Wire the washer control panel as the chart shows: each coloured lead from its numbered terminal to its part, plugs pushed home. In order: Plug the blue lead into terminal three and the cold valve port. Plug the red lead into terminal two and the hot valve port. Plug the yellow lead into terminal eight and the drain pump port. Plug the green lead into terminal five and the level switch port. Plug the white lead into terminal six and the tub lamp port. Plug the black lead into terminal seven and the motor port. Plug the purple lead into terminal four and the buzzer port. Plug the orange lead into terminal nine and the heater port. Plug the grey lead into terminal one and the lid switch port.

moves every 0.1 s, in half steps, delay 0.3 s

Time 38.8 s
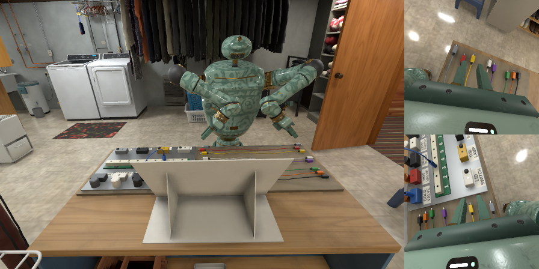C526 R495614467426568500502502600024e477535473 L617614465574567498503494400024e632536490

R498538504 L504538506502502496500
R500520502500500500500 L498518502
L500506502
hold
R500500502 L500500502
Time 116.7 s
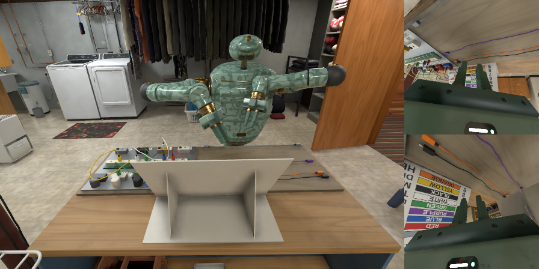C526 R520594419546582466560500580021e435554477 L552595457466582454580500440021e638539458

R477520489515486549500 L575520447523524454500
R471524486518482557500 L586524440527528448500
R469526486520482559500 L592526438526530442500
R469526486520482561500 L592524436528530440500
R467526486520482563500 L594524434528530440500e467504486
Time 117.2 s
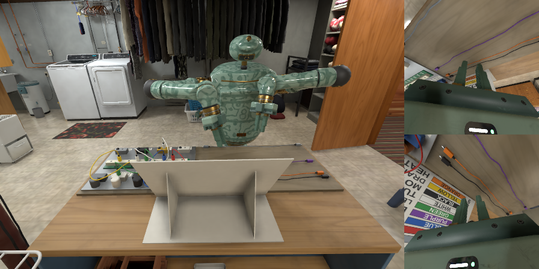C526 R516598417522595478551508586021e442549470 L565599447486595471568488428021e645539460

R467526486520482563500 L594526434526530440500
R467524486520480563500 L594528434526530440500
R467524486520480563500 L594526434526530440500
R467526486520482563500 L594526434526532438500
R471530486520482559500 L592530436524532440500
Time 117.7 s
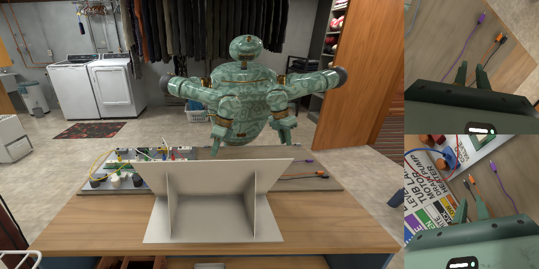C526 R506607412463593499525511596021e469541454 L594607427539592495530482406021e638541457

R473536488518482555500 L584536440523528446500
R479552491513486543500 L563550454515522459500
R486562495508490528500 L542562469508516471500
R492556499503494514500 L521554485503510484500e490562497
R498540502 L506538496500504494500e496544500
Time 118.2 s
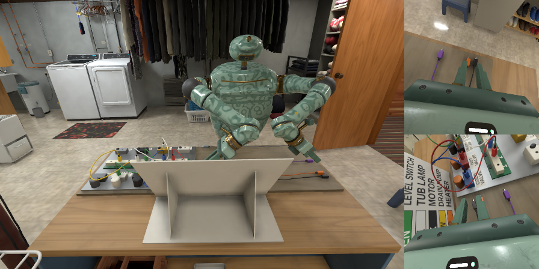C526 R498615409424565504506502600021e489546449 L615616411576565499501497400021e628549453

R500520502 L498520502
R500508502500500500500 L498508502
L498502500
hold
hold
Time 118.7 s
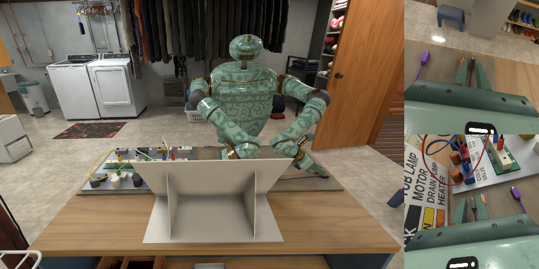C526 R497626408418557503503500600021e495557447 L619627409582558497496500400021e625563452

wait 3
R502500500
hold
hold
R500498502
hold
L500504500500498500492
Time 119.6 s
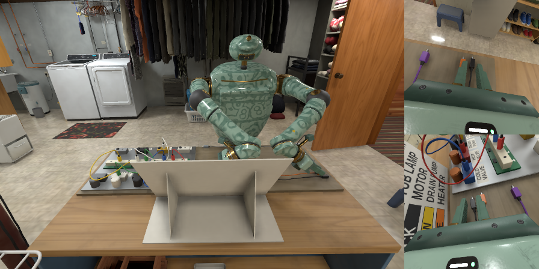C526 R497627408418557503503500600021e496558447 L619627408582558496496500400021e625563452

L502512496
L502518496500498500500
L500520500
L500516500
L500512500
L500506500
hold
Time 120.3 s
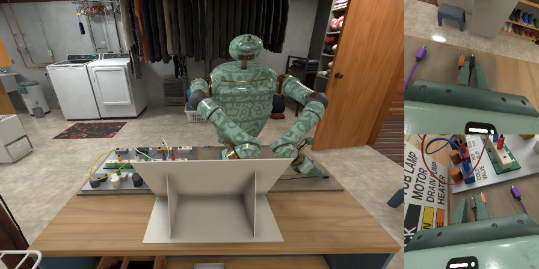C526 R497627408418557503503500600021e496558447 L619631408582558498497500400013e623567452

hold
L500502502500500500487
hold
hold
hold
hold
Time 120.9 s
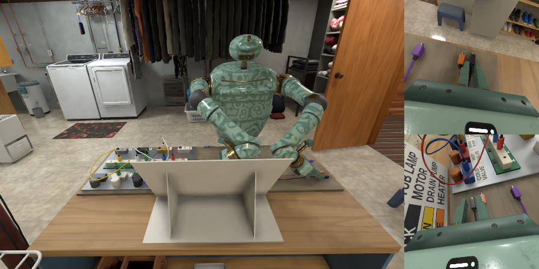C526 R497627408418557503503500600021e496558447 L619633408582557498497500400005e623568452

L500500498
L500498494
L499498490
L499498492
L500500496
L500500500500500500516
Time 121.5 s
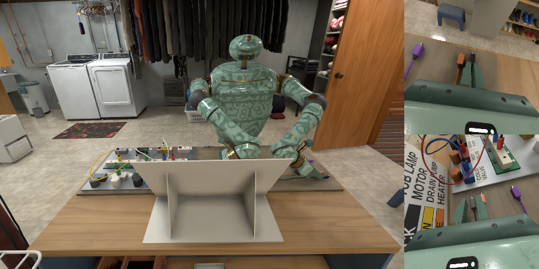C526 R497627408418557503503500600021e496558447 L619632407582557498497500400005e623568452

hold
hold
hold
hold
hold
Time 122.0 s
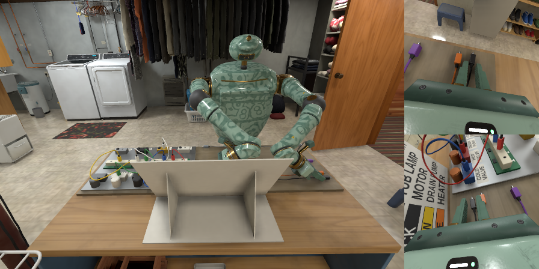C526 R497627408418557503503500600021e496558447 L619632406582557498497500400021e622569452

R500500500500498500500
R498502500500496500500 L500498500498500500503
R496506498498496500500 L502498500
R496508498498496500500 L506498500
R498514500500496500500 L516498501
R500518500 L526498500
R500518500 L522502501
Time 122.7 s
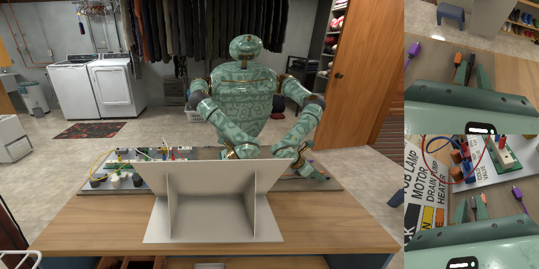C526 R497627408418557501501500600021e495558447 L619632405582557497497499400024e622569452

R500514502 L512504501500500500495
R500508502 L504504504
R500502504 L502504504
hold
R500500502
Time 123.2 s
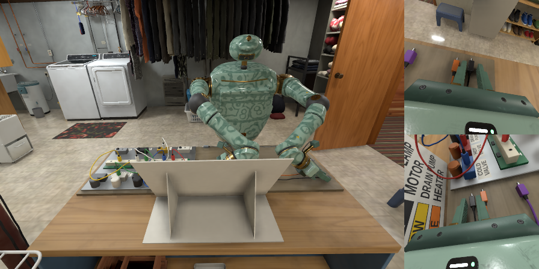C526 R496632408418557499499500600021e495562447 L624633405582557497497499400019e626569453

hold
R500500500500500500479 L500504502500500502481
hold
hold
L500504502500500500500
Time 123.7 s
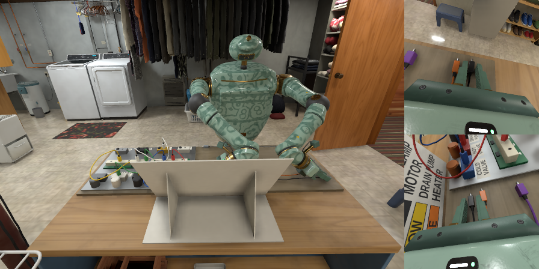C526 R496632409418557499499500600021e495562447 L624633406582557497497500400019e626569453

hold
hold
R500488500 L500490500
R502474502500500498500 L498474502498498502500
R506454504499502490500 L492454505492492507500
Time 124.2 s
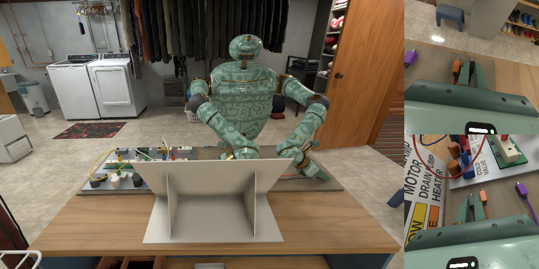C526 R496632408418557499499500600012e495562447 L624633406582557497497500400012e626569453

R509444507497504482500 L483442509485486515500
R511448509496506468500 L473446514474474526500
R513458511495506456500 L467456518466464536500
R515462511495506448500 L461460519465460540500
R517462513494508446500 L461460519463458543500
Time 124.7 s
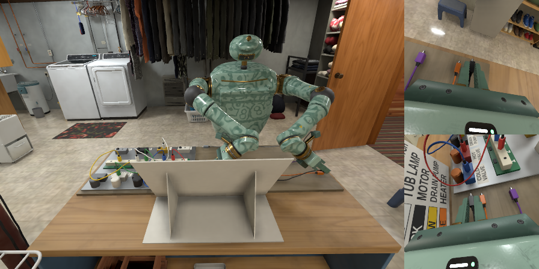C526 R498621409427569499501502600012e487551448 L621621407575566498509487401012e630557453

R517462513494508446500 L461462521461458543500
R517462513494508446500 L461462521459458543500
R515462513494508444500 L461462519459458545500
R515462513492508442500 L459460519459456547500e560484530
R517462513492508444500 L459460521459456545500
